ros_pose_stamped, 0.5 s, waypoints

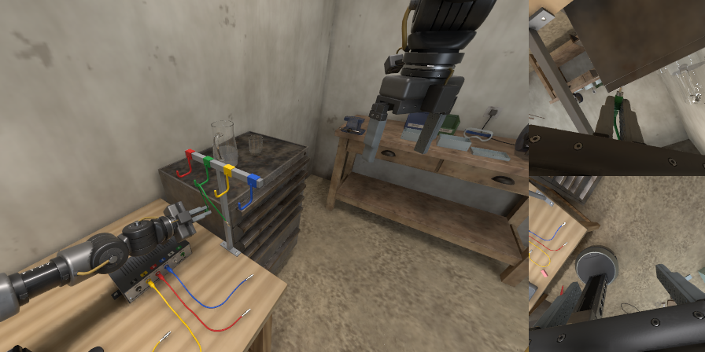R 391 -354 481, 0 0 -100, 0 -100 0, 110. L 706 11 163, 53 -82 -21, 71 30 64, 10. Base. Camera 136 -26 635, 81 -25 -53, -29 -96 0
right_pose: {position: {x: 0.3909, y: -0.3536, z: 0.4813}, orientation: {x: -1.000, y: 0.000, z: -0.001, w: 0.001}}
right_gripper: {position: 0.1100}
left_pose: {position: {x: 0.7062, y: 0.0113, z: 0.1633}, orientation: {x: 0.585, y: 0.513, z: -0.088, w: 0.622}}
left_gripper: {position: 0.0096}
base: {forward: 0.0000, left: 0.0000, turn_left: 0.000}

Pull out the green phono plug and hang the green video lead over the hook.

right_pose: {position: {x: 0.3911, y: -0.3535, z: 0.4812}, orientation: {x: -1.000, y: 0.000, z: -0.001, w: 0.001}}
left_pose: {position: {x: 0.7064, y: 0.0113, z: 0.1628}, orientation: {x: 0.586, y: 0.513, z: -0.088, w: 0.621}}
left_gripper: {position: 0.0000}
base: {forward: 0.0006, left: 0.0000, turn_left: 0.000}
